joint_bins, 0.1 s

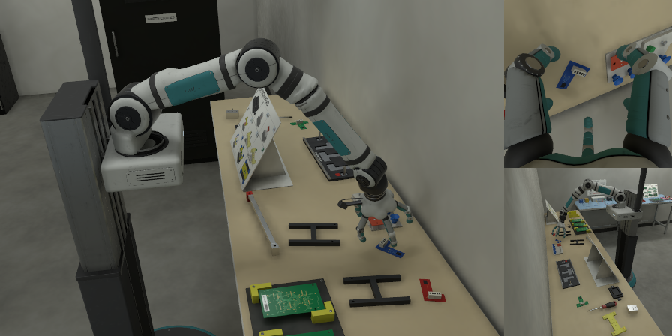R joints 14 63 78 41 30 -70, 736 -80 87, 31 27 -91, 87 32 38, 136, tips 0 -75 147, 73 -24 147, 45 62 147, -45 62 147, -72 -23 147. Torso joints 871. Base. Camera 253 -1221 977, 8 86 -50, 99 -12 -5

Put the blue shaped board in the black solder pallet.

126 128 125 116 130 167 196 128 130 128 125 129 128 126 126 128 130 126 128 131 129 128 128 128 128 128
